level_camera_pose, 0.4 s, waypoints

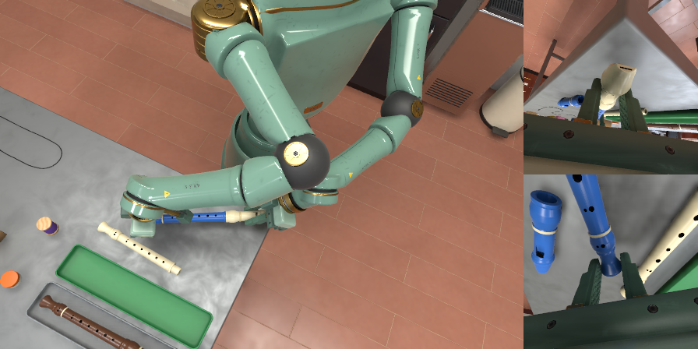R -209 810 273, -25 96 12, 6 14 -99, 25. L 44 810 289, -64 77 -4, 7 1 -100, 23. Camera 852, 8 89 44, 100 -9 0
R448702318475596512506514401025 L511703322436577496507501400023

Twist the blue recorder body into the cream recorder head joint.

R448708318475596512506514401000 L511708322436577495507500400000
